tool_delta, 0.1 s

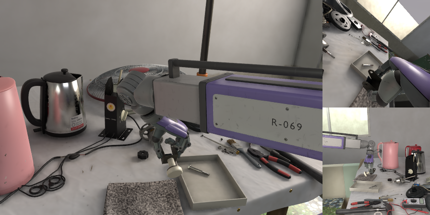R 51 458 744, -1 100 0, 96 1 28, 34, tips 15 18 122, 24 66 123, 7 67 122, -8 28 65, -16 31 57. Camera 560, 2 40 92, 100 -5 0

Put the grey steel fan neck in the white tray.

R478553501499500511485t503528492i498484496m499488496r500500500l500500501
